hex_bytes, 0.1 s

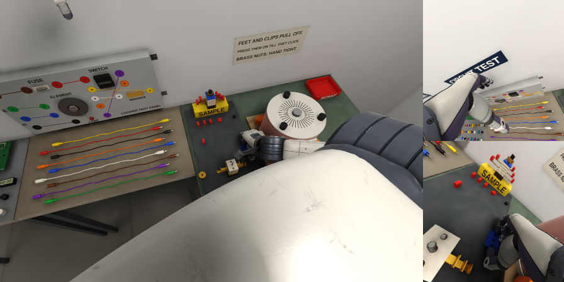R 142 734 379, 0 100 0, -27 0 96, 23, tips 17 20 107, 17 72 108, 7 44 72, -10 40 64, -21 40 58. L -292 202 429, 0 100 0, 56 0 -83, 96, tips 15 12 123, 21 -106 124, 4 -106 125, -13 -107 122, -28 -104 102. Base. Head -34 60. Camera 1524, 0 87 50, 100 0 0

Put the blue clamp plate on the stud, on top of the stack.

800800800800800800EB17FD8127FE8047F07FA80080080080180D7F27FB7FE7EE800800800800800800000800800800800800800800800800800800800800800800800800800800800
